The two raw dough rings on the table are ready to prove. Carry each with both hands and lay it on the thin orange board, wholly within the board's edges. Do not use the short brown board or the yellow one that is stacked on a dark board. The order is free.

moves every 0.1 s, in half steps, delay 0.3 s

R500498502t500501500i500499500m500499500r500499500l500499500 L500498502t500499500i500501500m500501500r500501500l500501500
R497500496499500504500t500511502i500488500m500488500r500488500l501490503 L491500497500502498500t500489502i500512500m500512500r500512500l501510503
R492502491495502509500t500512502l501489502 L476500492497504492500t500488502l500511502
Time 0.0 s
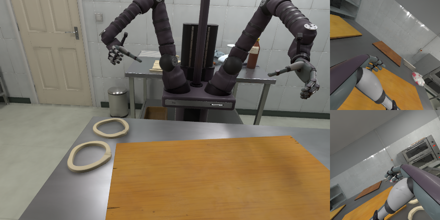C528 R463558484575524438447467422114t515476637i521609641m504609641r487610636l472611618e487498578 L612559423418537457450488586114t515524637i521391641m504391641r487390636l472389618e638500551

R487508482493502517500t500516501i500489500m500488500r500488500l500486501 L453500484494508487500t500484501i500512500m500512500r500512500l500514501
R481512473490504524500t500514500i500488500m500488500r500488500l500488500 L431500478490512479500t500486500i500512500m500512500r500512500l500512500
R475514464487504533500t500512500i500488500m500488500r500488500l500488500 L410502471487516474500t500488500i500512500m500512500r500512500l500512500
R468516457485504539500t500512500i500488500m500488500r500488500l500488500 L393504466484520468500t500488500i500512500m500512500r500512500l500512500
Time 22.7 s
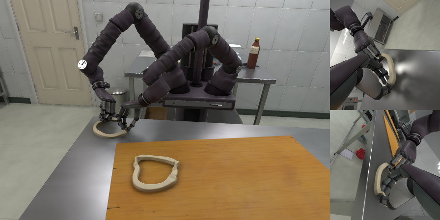C528 R430629468487591460585490449004t514531639i521551640m504550640r487545636l472548621e464512530 L459629450471591469585510449004t514469639i521449640m504450640r488455636l472453621e553534503

R494456487t501504499i500497499m500498500r500499500 L494456489t501498500e492498510
R496468490 L496468490i500502500e491500508
Le495502505
Rl500499500 Lr500501500
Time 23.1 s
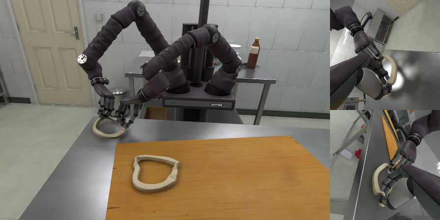C528 R429622466486591460585490449005t515530639i521551641m504550641r487545636l472548621e466510533 L458622449471591469585510449004t515469639i521449641m504451641r488456636l472454621e553532505

Rt500502500 Li500503499l500501500
R500496502
Rr500499500
hold
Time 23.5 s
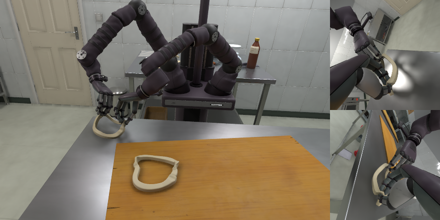C528 R428620465486591460585490449004t515531639i522551641m504549641r487544636l472547621e466509534 L458619448471591469585510449004t515470640i521449641m504451640r488456636l472454621e552532506

hold
L500498502
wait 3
R501482496 L501482496
R498462490 L500464490
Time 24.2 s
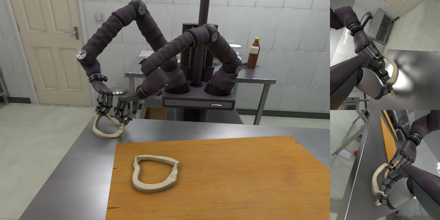C528 R428619465486591460585490449004t515530640i521551641m504549641r487544636l472546621e466509534 L457619448471591469585510449004t515470640i521450641m504452640r488457636l472455621e552532506

R497436482 L501438480
R496416476500498500500 L505418473
R500398465 L514398461500498502500t500499500
R509386456500496500500 L526386451498496502500
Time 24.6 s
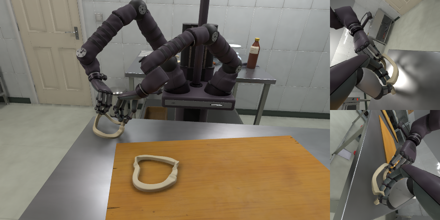C528 R428615464486591460585490449004t515530640i521550641m504549641r487544636l472546621e467508536 L457615446471591469585510448004t515469640i521450641m504452640r488457636l472455621e552532506

R529386444498494500500 L545386443498494500500m500501500r500501500e522482498
R549394435498492500500 L564394438498492500500e528478497
R575412428496490501500 L584412437498490500500t500498499
R592432423496490503500 L600430434498488500500
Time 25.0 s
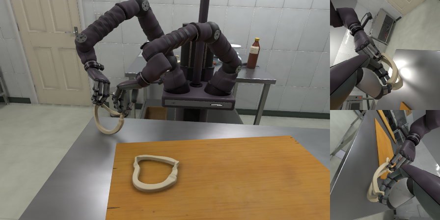C528 R428600458487591460586490450004t515531640i521550641m504548641r487544636l472546621e470506539 L459600440471590469586510449003t515470640i521450641m504452640r488457636l472455621e554530506

R604450421496488503500 L613452436498486500500
R610464420496486503500 L619466437496484501500t500499500
R614474419496484501500 L624476440496484501500
R616482419496484501500 L625482440496482501500
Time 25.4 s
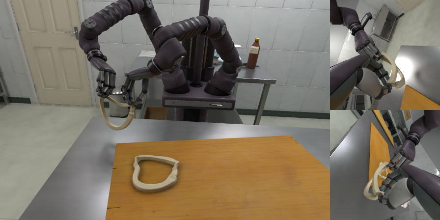C528 R442585444489590458589490456004t515531640i521550641m504548641r487544636l472546621e474503542 L475585427473590466589510455002t515469639i521451641m504452640r488458636l472455621e563523505

R616486419496482501500 L626486442496482501500e558474494
R616490419494482501500e531506444 L626490442496482501500e554478495
R618492419494482501500 L624492444496482501500e552482495
R616494421494482501500 L624494444496480501500e552486493
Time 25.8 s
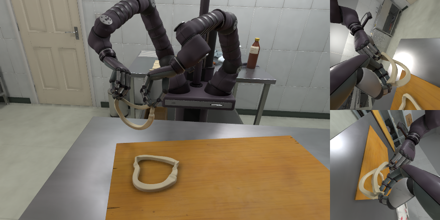C528 R461582430493589456593490464004t515531640i521550641m504548641r487544636l472546621e477503536 L496582416476589461593509464002t515469640i521451641m504452640r488458636l472455621e574518504

R618494421494482501500 L624496444496480501500e551490491
R616496419494482501500 L624498444496480501500e549494489
R616498419494482501500 L622498442496480501500e546496486
R616498419496482501500l500499500 L622498442496482501500e544502482
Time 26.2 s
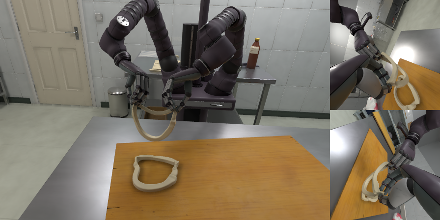C528 R480581416497588453596490475004t515531640i521550641m504548641r487544636l472546621e483505526 L516581406480588457596509474002t515469640i521451641m504452640r488458636l472455621e583515503

R618498419496482501500 L622498442496482501500e541506481
R618500421496484501500 L620500443496484501500
R618500421494484501500 L620500441496484501500
R616502421494486501500 L619502439496486501500
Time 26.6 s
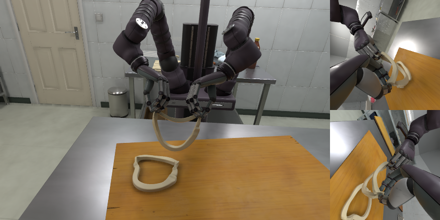C528 R499581402501587451598490485003t515531640i521550641m504548641r487544636l472546621e490509514 L536581396484587453598509485002t515469640i521451641m504452640r488458636l472455621e591514501

R615506423496488501500 L619506439498486500500
R613514425496490501500 L615516439498488500500
R601534440496492501500 L603534450498490500500
R584552459496494501500 L584552469498492500500
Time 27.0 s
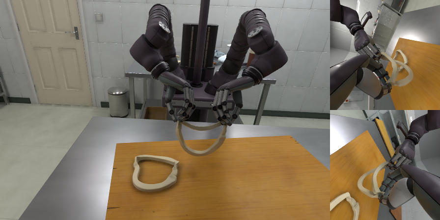C528 R518582388505586450599490494003t515531640i521550641m504548641r487544636l472545621e498517502 L556582386488586450599510493002t515469640i521451641m504452640r488458636l472455621e598517496

R554568495498494500500 L555566503e522510488
R529572529e504498501 L529572536e517490507
R511568563e490472524 L511568565498498500500e517472527
R502560583e483460540 L505560584
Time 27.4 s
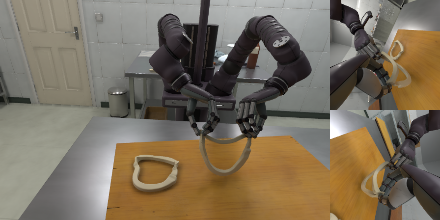C528 R533590380507586449600491498003t515531640i521550641m504548641r487544636l472545621e505525494 L571590379490586449599510498002t515469640i521451641m504452640r488458636l472455621e604521491

R502554593 L502554593
R503550597 L503550597
R502552595 L500552595
R500556591500500500500 L500556591
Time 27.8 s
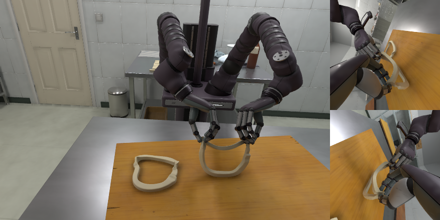C528 R535600391507585448600491499003t515531640i521550641m504548641r487544636l472545621e503519500 L573601391491585448599510499002t515469640i521451641m504452640r488458636l472455621e607516497

R500566579 L502566579
R502576560 L500576561
R504582526 L496582525
R508578490e504540453 L490580492
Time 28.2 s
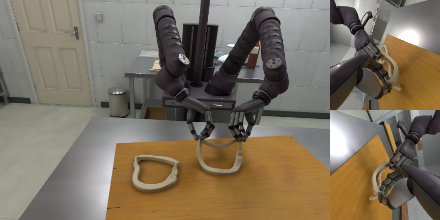C528 R535609404507585448600491499003t515531640i521550641m504548640r487544636l472545621e499514505 L573609404491585448599510499002t515469640i521451641m504452640r488458636l472455621e611512502

R509564470 L489564471
R506546466 L492546467
R504526479 L496524478e485526470
hold
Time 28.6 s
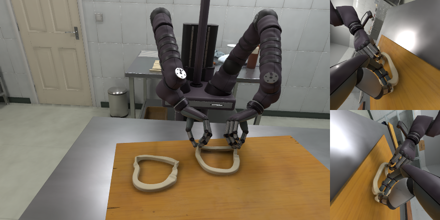C528 R536622408507585448600491499003t514531640i521550640m504548640r487544636l472545621e496517503 L572622407491585448599510499002t515469640i521451641m504452640r488458636l472455621e614514499

L500504498
hold
hold
hold
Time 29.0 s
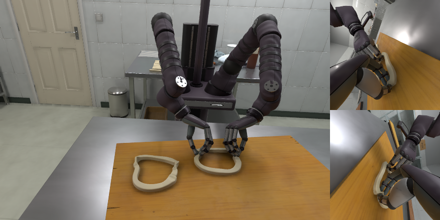C528 R537626404508585449600490499003t514531640i521550640m504548641r487544636l472545621e497521498 L571626404490585448599510499002t514469640i521451641m504453640r488458636l472455621e612519494

Rt501500500i499500500m500501500r500501500l500502500 Lt501500500i499500500m500499500r500498500l500498500
Rt501496500i500505500m500506500r500509500l500510500 Lt501504500i500494500m500493500r499490501l499490501
R500500500t501491500i500511500m500512500r500512500l500515500 Lt501509500i500488500m500486500r500486500l500486500
Rt500490500i500512500m500513500r500516500l500517500 Lt501510500i500487500m500486500r500482500l500483500
Rr501510499 Lt500509500i500489500l501489499
Rr500508500l500506500 Lt501507500i500495500r500493500l500493500
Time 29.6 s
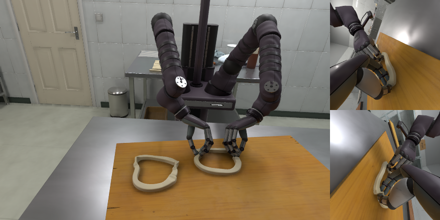C528 R537626404508585449600491499009t515529640i521553640m504552640r487549636l472552621e497522497 L571627404491585448599510499008t515471640i521448640m504448640r487451636l472448621e612519493

Rr500504500 Lt501506500i500499500l500497500
hold
hold
Lt502502501
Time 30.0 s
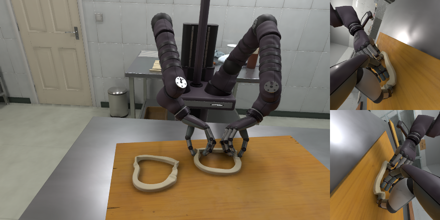C528 R537627404508585449600491499028t515520640i521563641m504563640r488563636l472566621e497522497 L571627403491585448599510499028t514480639i521436640m504437640r487436636l472434621e612519494

hold
Lt502501501
hold
Lt502500500
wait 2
R498498502 Lt503500501
R496500501
Lt503499501
hold
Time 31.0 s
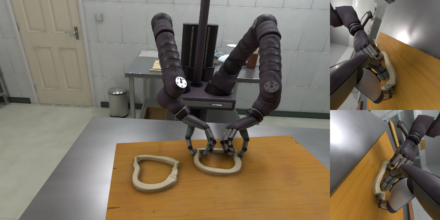C528 R537626404508585449600491499028t515520640i521563641m504563640r487564636l472566621e497522497 L572626403491585448599510499029t514481639i521436640m504437640r487436636l472433621e612519494

hold
R498482502t500494500i500506500m500506500r500506500l500506500 L500486502t503506499i500495500m500494500r500494500l500494500
R497464505t501480500i500518500m500517500r500513500l501513501 L501468504t503520499i500483500m500483500r500484500l500483500
R495440509i500518500m500517500r500513500l501514500 L505442507t502524498i500483500m500483500r500484500l500483500
R491422516t500488500m500512500r500513500l500512499 L511420514t498513499i500488500m500488500r500488500
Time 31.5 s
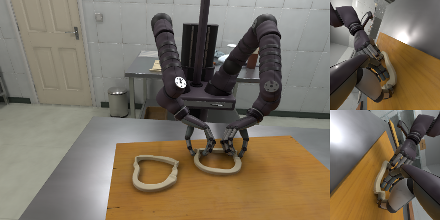C528 R536627404508585449600491499028t515520640i521563641m504563640r487564636l472566621e497522497 L572626403491585448600510499029t515480640i521436640m504437640r487436636l472433621e612519494

R485406529t500497500l500507499 L519404527t497502500
R475396545r500504500 L526396542t498497501
R468398562t500501500l500502500 L531398562
R467408579e482444593 L534408577
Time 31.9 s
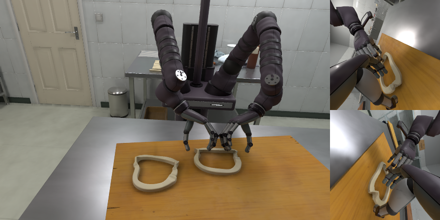C528 R535617405508585448600490499066t515501640i521582641m504582641r487581636l473583621e497516504 L573617405490585448599510498068t516501639i521418640m504418640r487418636l472415621e613513500

R470428582 L533426582
R475444577 L528444576
R481462564 L523462563
R484474549 L517474550
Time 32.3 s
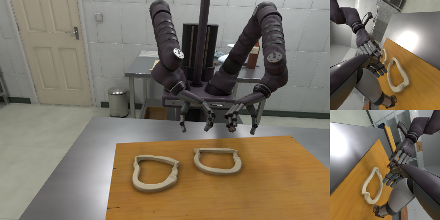C528 R530601415508585448600490499066t515502640i521582641m504582641r487583636l473586621e493506519 L578601415490585448599510498066t515499640i521418640m504418640r487417636l472415621e618504516

R491484532 L509486531
hold
hold
hold
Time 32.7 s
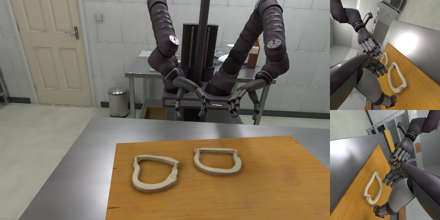C528 R527595425508585448600490499066t515502640i521582641m504582641r487583636l473586621e490502529 L581595425490585448599510499066t515499640i521418640m504418640r487417636l472415621e623501526

hold
hold
L499498504
hold
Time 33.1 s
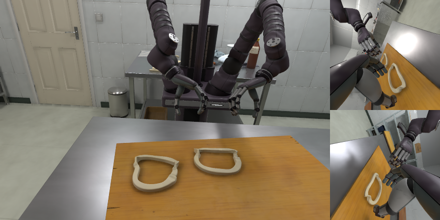C528 R527594426508585448600491499066t515502640i521582641m504582641r487583636l473586621e490502529 L582594426491585448599510499066t515499640i521418640m504418640r487417636l472415621e624501526

hold
L498498502
hold
hold
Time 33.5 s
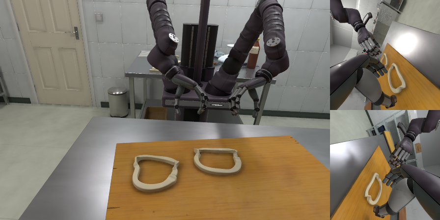C528 R527594426508585449600491499066t515502640i521582641m504582641r487583636l473586621e490502529 L582594426491585448599510499066t515499640i521418640m504418640r487417636l472415621e624501526

hold
hold
hold
hold
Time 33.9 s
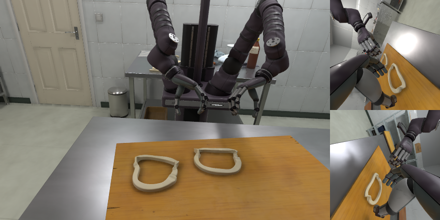C528 R527594426508585449600491499066t515502640i521582641m504582641r487583636l473586621e490502529 L582594426491585448599510499066t515499640i521418640m504418640r487417636l472415621e624500526

done
